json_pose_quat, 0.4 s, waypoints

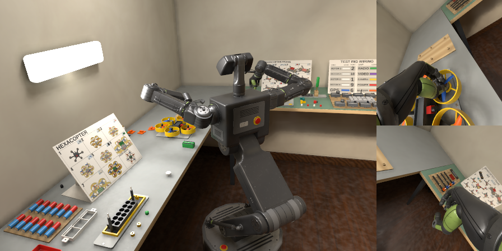R 399 -394 1009, 1 0 -100, 94 -34 1, 11, tips 17 29 106, 18 65 108, 6 44 74, -10 40 66, -21 39 59. L 455 75 882, 5 -3 -100, -83 56 -6, 3, tips 21 -38 124, 25 -57 126, 6 -54 125, -9 -40 59, -21 -40 54. Base. Camera -1120 821 1590, 84 -38 -39, -44 -90 -8
{"right": {"position": [0.399, -0.394, 1.009], "rotation": [0.001, 0.819, 0.574, 0.005], "gripper": 0.011, "thumb": [0.017, 0.029, 0.106], "index": [0.018, 0.065, 0.108], "middle": [0.006, 0.044, 0.074], "ring": [-0.010, 0.040, 0.066], "little": [-0.021, 0.039, 0.059]}, "left": {"position": [0.455, 0.075, 0.882], "rotation": [0.013, -0.470, 0.882, -0.025], "gripper": 0.003, "thumb": [0.021, -0.038, 0.124], "index": [0.025, -0.057, 0.126], "middle": [0.006, -0.054, 0.125], "ring": [-0.009, -0.040, 0.059], "little": [-0.021, -0.040, 0.054]}, "base": [0.000, 0.000, 0.000]}

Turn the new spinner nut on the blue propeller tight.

{"right": {"gripper": 0.010, "index": [0.017, 0.065, 0.108], "middle": [0.006, 0.044, 0.073]}, "left": {"position": [0.456, 0.074, 0.884], "rotation": [0.019, -0.749, 0.662, -0.017], "gripper": 0.019, "thumb": [0.017, -0.030, 0.124], "index": [0.024, -0.064, 0.125], "middle": [0.006, -0.063, 0.125], "ring": [-0.009, -0.040, 0.062], "little": [-0.021, -0.040, 0.056]}}
